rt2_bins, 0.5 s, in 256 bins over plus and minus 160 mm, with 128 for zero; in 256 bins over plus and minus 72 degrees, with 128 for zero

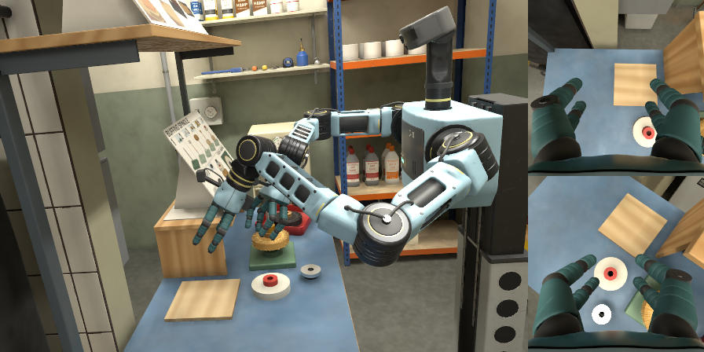R 529 108 174, 44 33 -84, 60 -80 0, 51, tips 19 -34 131, 19 33 131, -19 33 131, -19 -33 131. L 634 235 231, 57 0 -82, 0 -100 0, 90, tips 19 53 131, 19 -53 131, -19 -53 131, -19 53 132. Base. Camera 426 1066 611, 8 -95 -29, -99 -6 -9

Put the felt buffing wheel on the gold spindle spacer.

0 128 136 79 127 128 129 138 128 128 128 128 128 128 128 128 128 128 128 128 128 128 128 128 128 128 49 128 128 128 128 128 128 128 128 128 128 128 128 128 128 128
